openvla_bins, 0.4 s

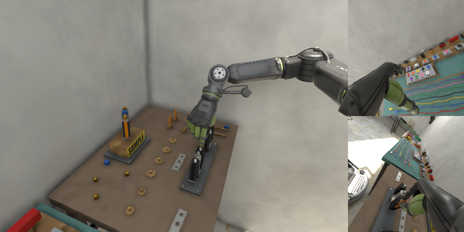R 94 85 662, -6 89 44, -50 36 -79, 0, tips 15 37 124, 17 54 126, 6 45 63, -10 43 56, -22 42 51. L -141 223 -57, -3 85 52, 99 10 -11, 96, tips 15 12 123, 21 -106 124, 4 -106 125, -13 -107 122, -28 -104 102. Base. Camera 547, 3 -85 -52

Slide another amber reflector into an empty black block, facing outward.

128 128 128 128 128 128 24 128 123 128 127 135 127 128 128 132 128 126 132 128 126 132 128 128 128 128 128 128 255 128 128 128 128 128 128 128 128 128 128 128 128 128 128 128 128 128 128
